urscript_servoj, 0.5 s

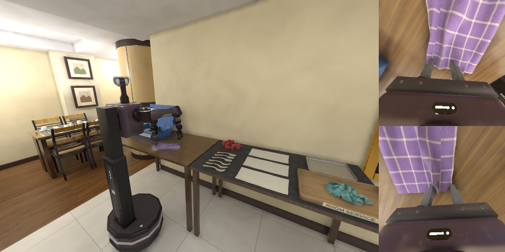R joints 91 17 -125 64 -58 17 16, 574 -150 16, -2 2 -100, 81 59 -1, 42. L joints 94 19 -124 102 -55 -4 116, 418 64 16, 2 -3 -100, -81 -59 0, 42. Torso joints 748. Base. Camera -658 -1126 656, 80 54 -26, 55 -83 -3
servoj([1.5830, 0.2907, -2.1877, 1.1184, -1.0038, 0.2941, 0.2748]) # right
rq_move(159) # right
servoj([1.6397, 0.3352, -2.1682, 1.7724, -0.9572, -0.0662, 2.0295]) # left
rq_move(158) # left
set_torso([0.748])
set_base([0.000, 0.000, 0.0000])

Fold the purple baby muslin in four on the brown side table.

servoj([1.6754, 0.4469, -2.1110, 1.3836, -1.0685, 0.2297, 0.5199]) # right
rq_move(138) # right
servoj([1.7409, 0.3521, -2.1380, 1.7810, -0.9895, 0.0370, 1.8402]) # left
rq_move(140) # left
set_base([0.000, 0.000, -0.0003])
